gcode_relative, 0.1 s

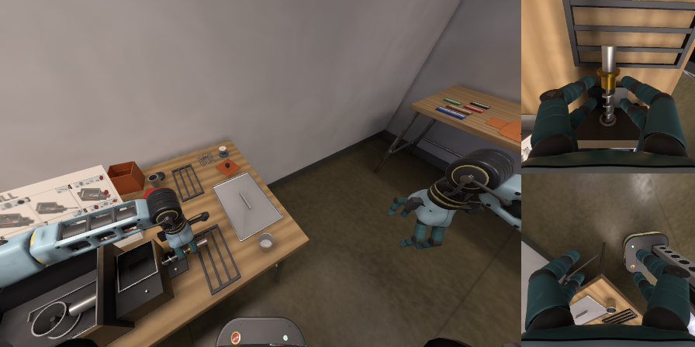R 353 -389 219, 0 0 -100, -99 12 0, 74, tips 19 -45 131, 19 45 131, -19 45 131, -19 -45 131. L 354 238 88, -3 5 -100, -86 -51 0, 34, tips 18 25 131, 19 -25 131, -19 -25 131, -19 25 131. Base. Head 0 47. Camera 132 0 670, 68 0 -73, 0 -100 0

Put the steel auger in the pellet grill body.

T1 G91 G1 X0.0 Y0.0 Z0.0 A0.0 B0.0 C0.0 S74.3
T2 G91 G1 X6.6 Y-10.7 Z-4.3 A0.6 B-0.1 C0.0 S34.8
